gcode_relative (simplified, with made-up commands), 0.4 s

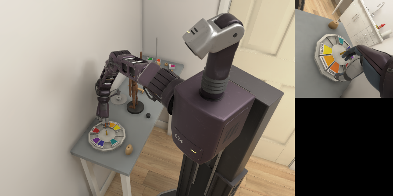R 118 -544 56, 8 -11 -99, 57 82 -4, 50, tips 13 8 104, 20 71 105, 5 70 105, -8 34 55, -18 33 50. Base. Camera 493 254 1042, -46 -56 -69, -77 64 0

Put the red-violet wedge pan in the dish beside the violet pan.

G91 G1 X-10.2 Y47.4 Z35.8 A1.5 B6.4 C-14.7 S51.8
M100 (thumb) 0.1 -1.4 0.0
M100 (index) -0.1 0.9 0.0
M100 (middle) 0.0 1.1 0.0
